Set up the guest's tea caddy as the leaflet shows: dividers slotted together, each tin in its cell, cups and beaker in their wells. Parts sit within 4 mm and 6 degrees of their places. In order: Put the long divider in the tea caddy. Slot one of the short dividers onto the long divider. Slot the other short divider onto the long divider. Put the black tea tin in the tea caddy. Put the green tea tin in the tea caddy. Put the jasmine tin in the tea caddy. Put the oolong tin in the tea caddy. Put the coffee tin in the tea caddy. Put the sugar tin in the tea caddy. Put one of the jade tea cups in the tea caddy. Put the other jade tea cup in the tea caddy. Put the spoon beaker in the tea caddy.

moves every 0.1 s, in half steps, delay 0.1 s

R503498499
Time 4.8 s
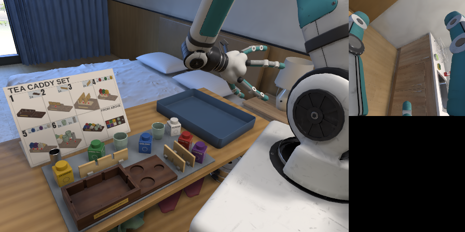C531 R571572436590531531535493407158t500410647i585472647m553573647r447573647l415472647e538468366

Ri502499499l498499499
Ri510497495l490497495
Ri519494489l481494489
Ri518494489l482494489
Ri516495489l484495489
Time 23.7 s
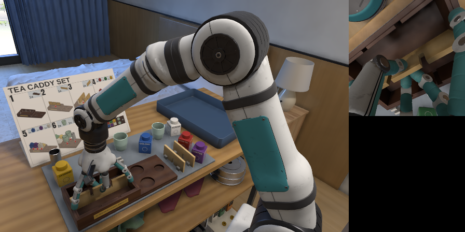C531 R451652381502600498437503578010t500487646i590471644m507510646r491510646l411471645e521529341

Rt500492500i510497494m505506500l490497495
Rt500495501i518494489m503504501r498504501l481494488
Rt500499501i513496491r500502501
Ri509497493m500500501l488496491
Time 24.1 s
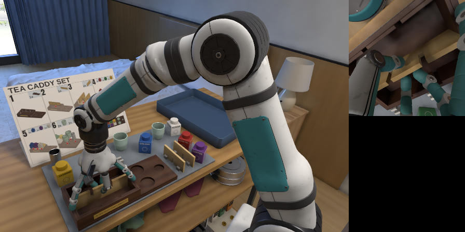C531 R451652381502600498437503578022t500481645i600468639m511515646r488515646l401468640e521529341

Ri507498494r501500500l493498494
hold
hold
R504490499501500503500l498499498
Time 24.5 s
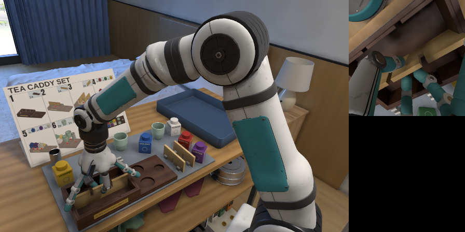C531 R451652381502600498437503578022t500482646i611464630m511515647r488515647l389464631e521529341

R508478502501498503500
R522460511502488501500
R539450523502474501500
R560464536504460501500
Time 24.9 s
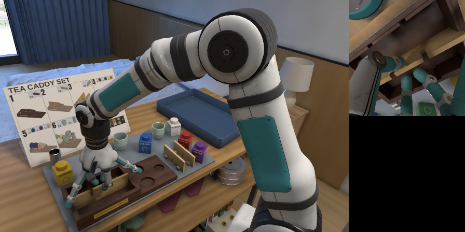C531 R454646383501600499432501573022t500482646i612464630m511515647r488515647l387463629e527525339

R574486544506450500500
R579498548506446500500
R579500550506446500500
R579500550507446498500
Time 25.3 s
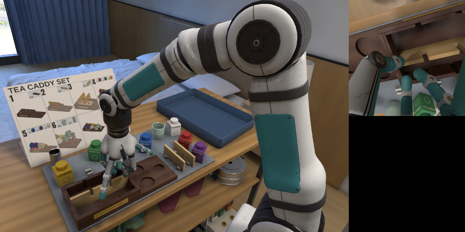C531 R469643392500600503410498543022t500482646i612464630m511515647r488515647l387463629e536522338

R579498548509444499500
R579498548508444500500
R579498548506446500500
R579500548507446498500
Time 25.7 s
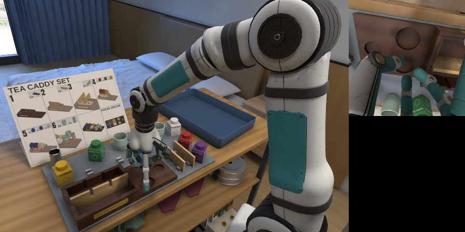C531 R484643402497600508400497508022t500482646i612464630m511515647r488515647l387463629e542520337

R579498548509444499500
R579498548508444500500
R580500546506446500500
R574506544507450498500
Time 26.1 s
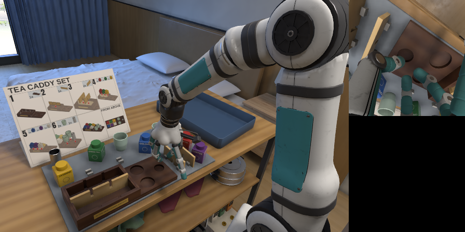C531 R503643414492599511408497462022t500482646i612464630m511515647r488515647l387463629e549519337

R563514539507456498500
R539522523504472499500
R516524509503488499500
R504516501
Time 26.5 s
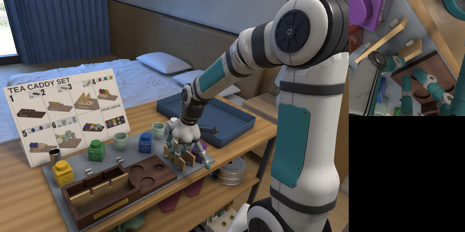C531 R514647421490599512421499438022t500482646i612464630m511515647r488515647l387463629e550520341

hold
hold
hold
hold
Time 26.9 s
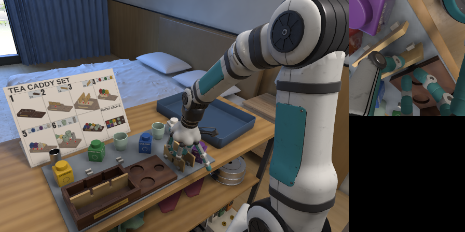C531 R514648421490599512422500438022t500482646i612464630m511515647r488515647l387463629e550520341

R500512500
R500524500
R501528498499502502500
R501522498
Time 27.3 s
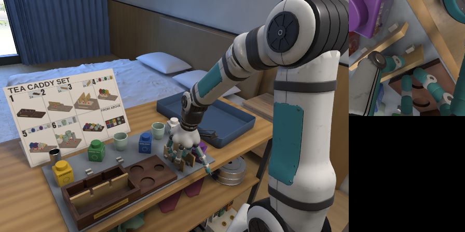C531 R514652421490599512421500438022t500482646i612464630m511515647r488515647l387463629e548521344

R500512500
hold
hold
R503498499t500501500m498498500r501499500
Rt500504500m497496500r503496500
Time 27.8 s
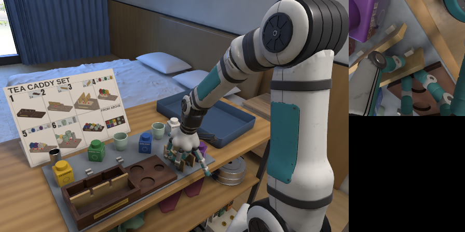C531 R514654421490599512421499439021t500482646i612464630m511515647r489515647l387463629e548522345

Rt500504500m496496500
Rt500505500m496495500r503496500
Rt500505500m496495499r504496499
Rt500504500m497495499r503496499
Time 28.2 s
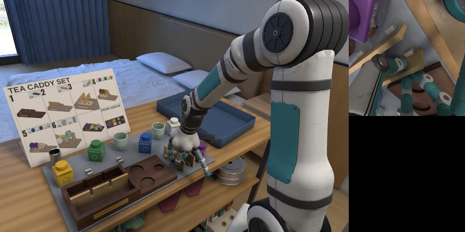C531 R514654421490599512421499439011t500486646i612464630m507511647r491511647l387463629e548522345

Rt500505500m496495499r503496500
Rt500499500m499499499r503496500
Rt500507496m496494496r504496497l501501501
Rt500519487i497501503m489485488r510487489l503501503
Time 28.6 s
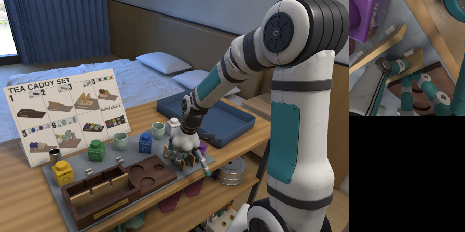C531 R514654421490599512421499439008t500487648i612464630m507509648r493509648l387463629e548522345

Rt500529478i494502505m484478480r515480480l506502505
Rt500530476m482476478r516478479l506502505
Ri494502505l506502505
Ri494502505l506502505
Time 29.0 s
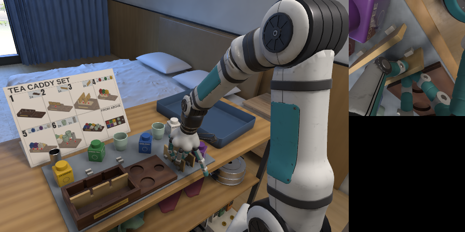C531 R514654421490599512421499439003t500490646i606466634m505508646r494508646l393465635e548522345

Ri494502504l506502505
Ri494502504l506502504
Ri493502504l505502504
R500496500i493502504
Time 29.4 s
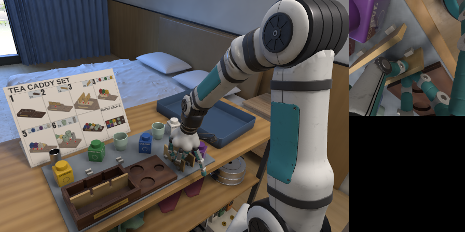C531 R514654421490599512421499439003t500490646i600468639m505508646r494508646l400467640e548522345

R500484500i493502504l504501502
R501466498i494502503r515479481l501500500
R496440492i494502503
R486422485l502501501
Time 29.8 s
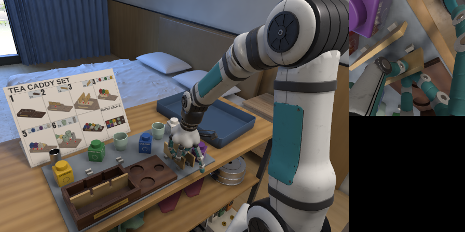C531 R514649421490599512421499439003t500490646i592470643m505508646r494508646l403468642e549521343

R464430468l505502503
R442450450
R427474439502500501500
R422490436
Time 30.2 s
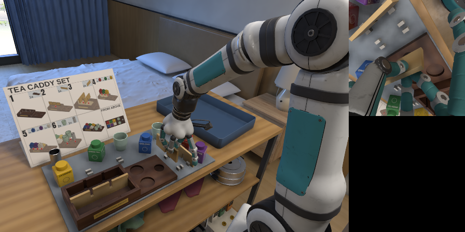C531 R504636413490599513421500439003t500490646i589471645m505508646r494508646l407470644e552518332

R420498433
R420500433499498504500
R420500433
R422500434501500503500
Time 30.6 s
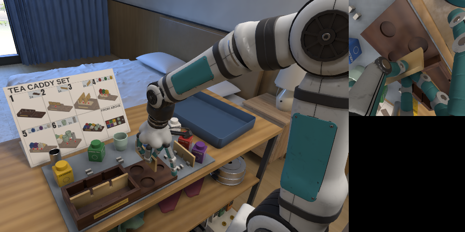C531 R486635398489598514421500438003t500490646i589471645m505508646r494508646l407470644e551518328

R422500434
R420498433
R420498435499500504500
R422498436
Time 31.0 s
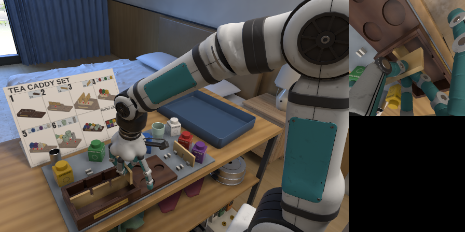C531 R466635381488598515421500439003t500490646i589471645m505508646r494508646l407470644e546518327

R426498437501500503500
R432500443501498503500
R454508460m483476478r515480482l501500500
R479516481
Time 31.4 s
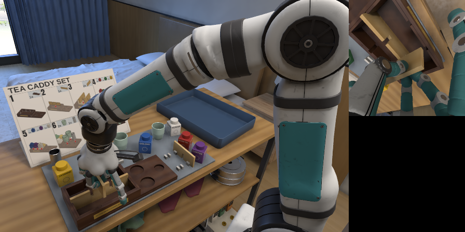C531 R452636370488598516421500438003t500490646i589471645m505508646r494508646l407470644e540519327

R495512494
Rl502501501
R504498501499500502500
hold
